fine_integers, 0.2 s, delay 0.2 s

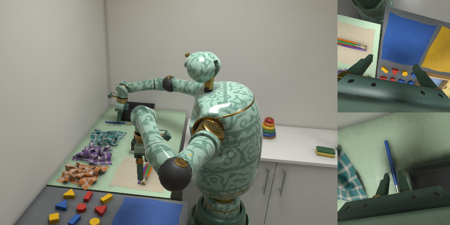R 661 -440 36, 16 1 -99, 3 -100 0, 24. L 329 296 203, 0 0 -100, -1 100 0, 110. Base. Camera 110 1235 857, 13 -91 -40, -99 -15 3
66129,-43964,3595,-31261,-479,-2598,2395,32919,29620,20294,135,-31412,12,11000,0,0,0

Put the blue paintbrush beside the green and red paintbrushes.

66696,-43814,2834,-31269,-487,-2618,2398,32905,29622,20301,135,-31414,11,11000,8,-13,1
